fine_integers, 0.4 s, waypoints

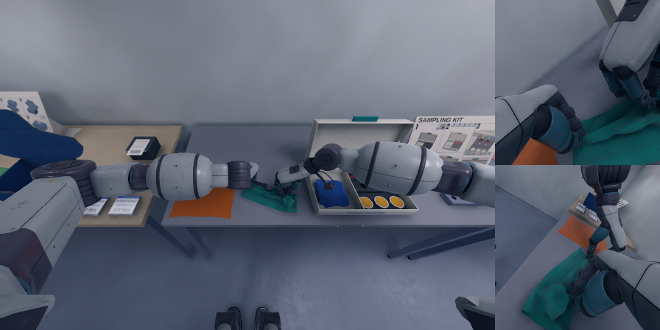R 520 -166 30, -1 0 -100, 17 99 0, 0, tips 24 51 153, 36 65 155, 6 60 154. L 556 -15 29, 1 0 -100, -98 20 -1, 0, tips 17 -49 153, 29 -60 154, 7 -62 156. Base. Head 0 50. Camera 135 0 670, 64 0 -77, 0 -100 0
52006,-16554,3029,-2600,-31253,61,0,2393,5091,15345,3587,6546,15506,573,6003,15419,55598,-1465,2946,-19872,24291,-64,0,1725,-4932,15331,2936,-6045,15412,727,-6228,15556,0,0,0,-3,8731

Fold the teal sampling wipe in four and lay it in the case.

51610,-16747,4818,-2578,-31246,105,29,2471,7980,14077,2898,4655,14627,683,5128,14928,54978,-1424,4912,-20027,24163,-66,20,2549,-8013,14073,2856,-4131,14505,643,-5034,14935,8,13,-1,-16,8731
